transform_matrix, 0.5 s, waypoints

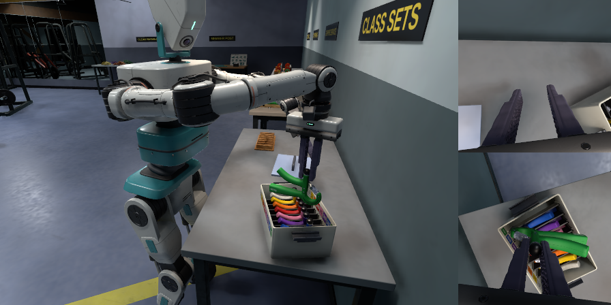R 557 -114 265, 0 0 -100, -98 21 0, 17. L 549 247 148, 54 -24 -81, 15 -91 37, 40. Base. Camera 616 -768 606, -38 83 -40, 91 41 -1
right matrix: -0.212 -0.977 0.001 0.557 -0.977 0.212 0.005 -0.114 -0.005 0.000 -1.000 0.265; gripper: 0.017
left matrix: 0.830 0.155 0.535 0.549 0.326 -0.914 -0.241 0.247 0.452 0.374 -0.810 0.148; gripper: 0.040
base: 0.000 0.000 0.000

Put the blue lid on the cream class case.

right matrix: 0.418 -0.908 0.003 0.591 -0.908 -0.418 0.002 -0.126 -0.001 -0.004 -1.000 0.231; gripper: 0.000
left matrix: 0.340 0.922 0.185 0.481 0.940 -0.331 -0.079 0.376 -0.011 0.201 -0.980 0.131
